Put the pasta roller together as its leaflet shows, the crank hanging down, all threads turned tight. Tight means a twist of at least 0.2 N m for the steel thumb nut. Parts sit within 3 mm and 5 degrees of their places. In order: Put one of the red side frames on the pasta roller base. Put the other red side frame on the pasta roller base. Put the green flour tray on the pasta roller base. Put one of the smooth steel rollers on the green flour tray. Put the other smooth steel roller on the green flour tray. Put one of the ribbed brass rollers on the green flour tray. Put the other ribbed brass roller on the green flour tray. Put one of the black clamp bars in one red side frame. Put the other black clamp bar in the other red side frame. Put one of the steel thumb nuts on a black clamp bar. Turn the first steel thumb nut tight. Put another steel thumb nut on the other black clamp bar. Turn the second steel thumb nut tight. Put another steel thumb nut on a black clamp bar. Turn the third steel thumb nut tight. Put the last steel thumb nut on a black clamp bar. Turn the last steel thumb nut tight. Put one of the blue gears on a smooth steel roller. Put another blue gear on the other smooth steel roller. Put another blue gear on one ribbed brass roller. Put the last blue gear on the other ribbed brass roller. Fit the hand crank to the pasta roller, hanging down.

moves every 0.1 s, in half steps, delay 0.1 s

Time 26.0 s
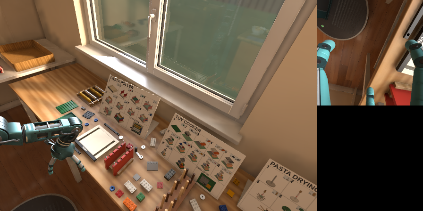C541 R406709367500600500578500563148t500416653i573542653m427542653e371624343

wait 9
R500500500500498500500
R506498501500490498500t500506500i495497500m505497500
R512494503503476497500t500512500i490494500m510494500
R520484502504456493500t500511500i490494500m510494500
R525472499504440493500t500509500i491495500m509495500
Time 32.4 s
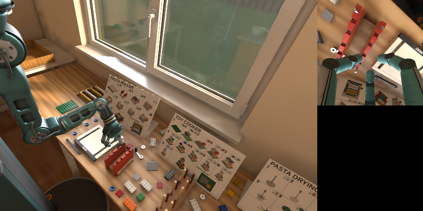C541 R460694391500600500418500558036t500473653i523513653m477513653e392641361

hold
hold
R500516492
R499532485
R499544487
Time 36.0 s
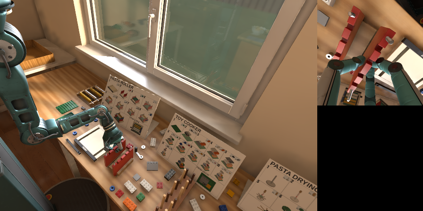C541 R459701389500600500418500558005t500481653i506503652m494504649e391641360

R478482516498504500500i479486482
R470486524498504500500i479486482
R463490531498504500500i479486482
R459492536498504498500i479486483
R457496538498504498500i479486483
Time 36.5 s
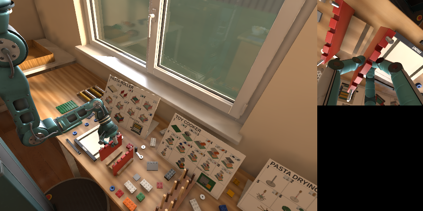C541 R451698396502600499421502561005t500481653i506503652m494503649e391641358

R455500537500504500500i479486483
R458504534500504500500i479486483
R465506529500504500500i480486483
R472506523500504500500i480486483
R480508516i480486483
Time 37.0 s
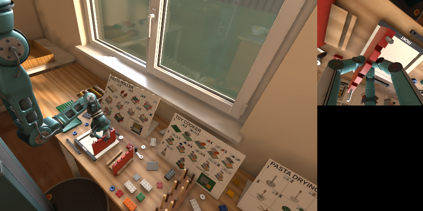C541 R440700404503600498423503564005t500481653i506503651m494503649e393641359

R490508508i480485483
R497506503i480485483
Ri480485484
R500498502i480485484
Ri480485484
Rt500525486i480485483
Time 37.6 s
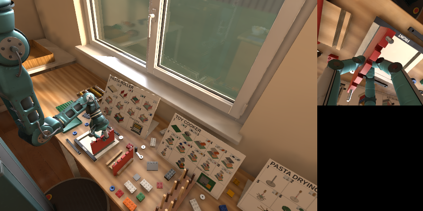C541 R439702406502600498423503564005t500481653i506503652m494503649e394641359

Ri481485483
R500500500498502500500i481485484
R502506500i481485484
R502508500498500500500i481485484m518489486
R502508500i481485484
R502508502498500500500i481485485m518489486
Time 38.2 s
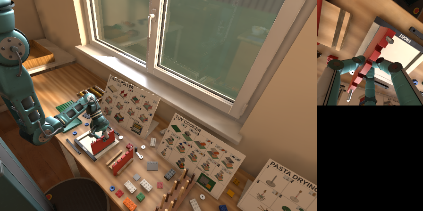C541 R439704406502600497423504564005t500481653i506503652m494503649e394641360

R500508500i482485485m518489486
R500508500i482485485m518489486
R500508500i482485485m518489486
R500508500i482485485m518488486
R500508500i482485485m518488486
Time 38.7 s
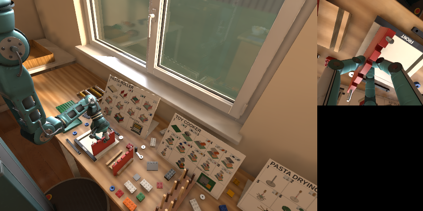C541 R439706406502600496424504564005t500481653i506503652m494503649e395641361

R502508502i482485485m518488486
R502510502t500523487i476486480
R502508502
R500508500
hold
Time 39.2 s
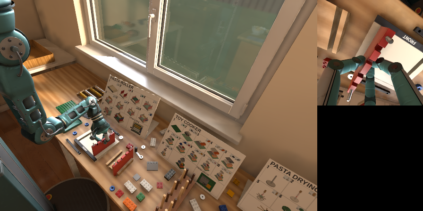C541 R439709406502600496424504564005t500480653i505503651m494503649e395641361

hold
R500502502t500518491i482490486m514492490
Rt500506498i493496496m505497497
Rt500499500i501500500m499500500
Rt500499500m499501500
Rt500499500i501501500m498501500
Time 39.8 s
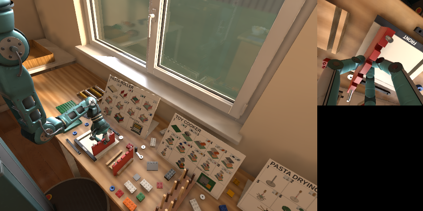C541 R439709406503600496424505564007t500479653i506504652m494504649e395641361

Rt500499499i502501499m498501500
Rt500495499i506504500m494504501
Rt500491499i517510500m488507502
Ri515508501m488507503
Rt500498500m491505502
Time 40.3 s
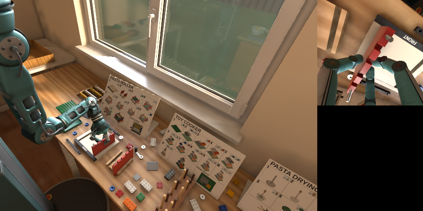C541 R439710406503600496424504564021t500473652i513507652m487507650e395641362

R500498498t500503500
R500486498t500505500i501500500m497502501
R500470500t500503500
R500458500
R505450497
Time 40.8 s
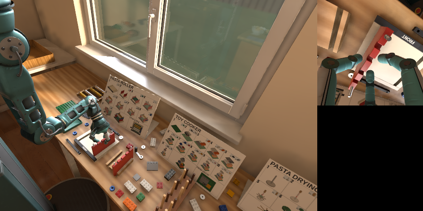C541 R439705406503600496424504564036t500474652i523513652m478513652e395641361

R523452480500498502500
R545460463502496502500
R568466443
R586470427502496500500
R595478421502494500500
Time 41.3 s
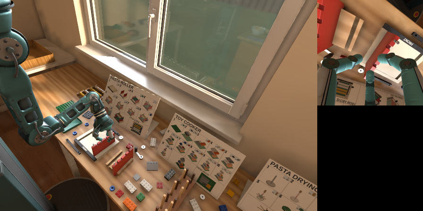C541 R451694397501600498422502563036t500474652i523513652m477513652e392641360

R593486424502494500500
R575498439
R555506457500498498500
R530512474500498498500
R515512489
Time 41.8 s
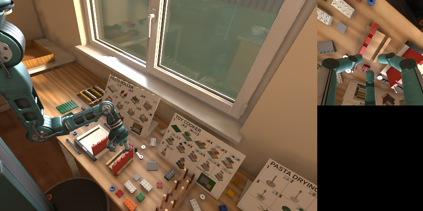C541 R471692380500600500420500560036t500474652i523513652m477513652e396641364

R505508497
hold
hold
hold
R498516502500498500500
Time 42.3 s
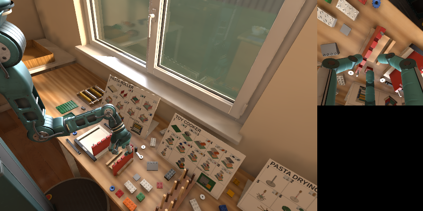C541 R472694379500600500420501560036t500474652i523513652m477513652e397641364

R497534503500496502500
R498546502502496502500
R500548502
R500546500
R502536500
